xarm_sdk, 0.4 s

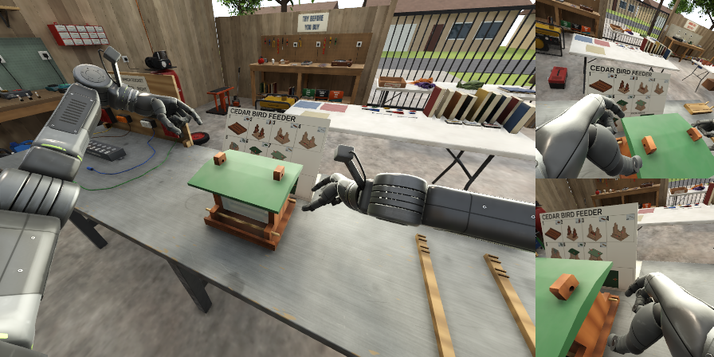R 508 -29 152, 16 67 -73, 96 -28 -5, 47, tips 15 5 123, 15 89 124, 6 44 75, -10 40 66, -21 39 60. L 603 337 293, -23 -76 -61, -97 25 6, 47, tips 15 -4 123, 15 -89 124, 7 -43 74, -10 -40 66, -21 -39 60. Base. Head 10 31. Camera 133 17 491, 78 15 -60, 17 -98 -2
right.set_servo_cartesian([508.2, -28.6, 151.6, -176.3, -43.1, 71.1])
right.set_gripper_position(414)
right.move_thumb(15.1, 4.7, 123.4)
right.move_index(14.6, 89.4, 124.0)
right.move_middle(5.9, 43.6, 74.6)
right.move_ring(-10.0, 40.4, 66.0)
right.move_little(-21.2, 39.2, 59.6)
left.set_servo_cartesian([603.1, 336.5, 292.8, 174.7, -52.6, -100.0])
left.set_gripper_position(416)
left.move_thumb(15.1, -4.4, 123.3)
left.move_index(15.4, -89.3, 123.8)
left.move_middle(6.5, -43.5, 74.4)
left.move_ring(-9.8, -39.8, 65.9)
left.move_little(-21.0, -38.5, 60.1)
base.move(0.0, 0.0, 0.0)
head.move(10.0, 31.4)

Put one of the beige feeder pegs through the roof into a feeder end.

right.set_servo_cartesian([508.6, -28.7, 151.4, -176.3, -43.1, 71.1])
right.set_gripper_position(417)
right.move_thumb(15.1, 5.2, 123.4)
right.move_index(14.6, 89.3, 124.0)
right.move_middle(6.4, 43.6, 74.4)
right.move_ring(-9.2, 39.9, 66.0)
right.move_little(-20.5, 38.7, 59.7)
left.set_servo_cartesian([603.9, 336.5, 292.4, 174.7, -52.6, -100.0])
left.move_thumb(15.3, -4.5, 123.3)
left.move_index(15.4, -89.5, 123.8)
left.move_middle(6.5, -43.5, 74.5)
left.move_ring(-9.8, -40.3, 66.0)
left.move_little(-20.7, -38.5, 60.1)
base.move(-4.0, -30.1, -4.6)
head.move(9.8, 31.5)
